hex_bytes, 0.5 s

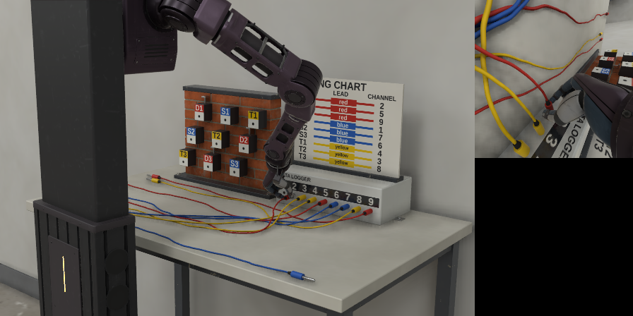R 138 522 1873, 60 73 34, -73 31 61, 8, tips 14 24 104, 14 52 106, 6 37 53, -9 35 47, -18 35 42. Base. Camera 561, 0 22 98, 100 0 0

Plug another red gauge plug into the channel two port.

88D800790800800800E2B7F48117FF7FF80D7F97FA7F283A8017F58427FE7EE825800800800
